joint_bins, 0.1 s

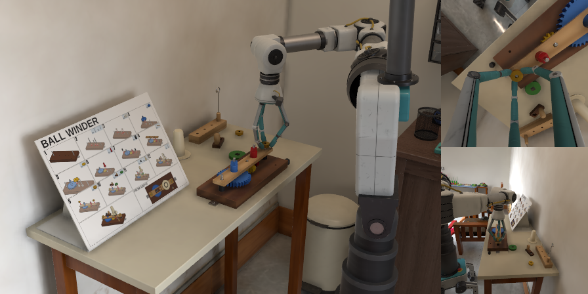R joints 68 90 -66 125 -91 88 -148, 349 -362 79, 0 0 -100, 100 4 0, 23, tips 0 -14 198, 19 11 199, -16 9 199. Torso joints 300. Base. Camera 63 1324 869, 23 -88 -43, -97 -25 1

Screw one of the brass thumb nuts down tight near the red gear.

127 127 129 129 126 129 171 12 129 130 127 121 124 125 132 125 126 128 128 128 128
